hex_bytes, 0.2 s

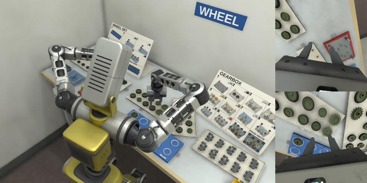R 112 951 918, 0 100 0, 100 0 -2, 43. L -155 924 1058, 0 100 0, -99 0 -11, 58. Base. Camera 1045, 0 68 73, 100 0 0

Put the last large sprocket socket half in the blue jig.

884A588008137FD7B59AC800800800800800800789800800800
